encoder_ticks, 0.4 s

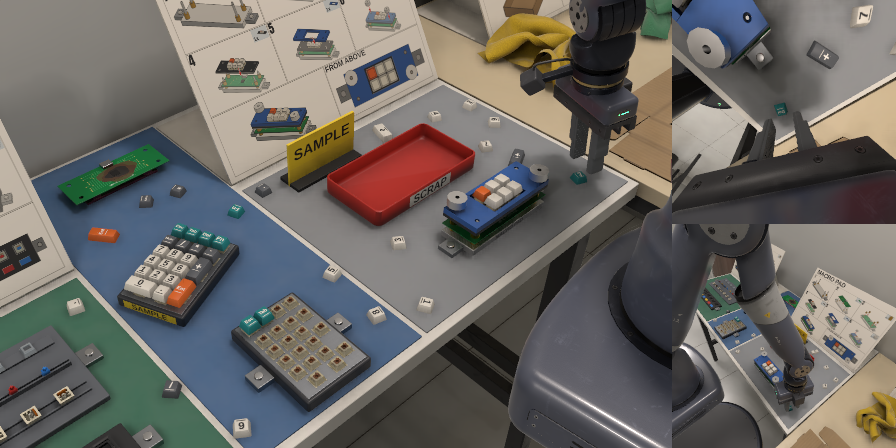R joints 45 44 109 -15 25 86, 298 -274 840, -6 -10 -99, 89 -45 -1, 28. Torso joints 539. Base. Camera -10 604 1477, 49 -57 -66, -76 -65 0
2560,2552,3293,1872,2336,3022,28,539,0,0,2048

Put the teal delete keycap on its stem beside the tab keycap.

2566,2584,3292,1848,2303,3050,21,539,0,0,2048
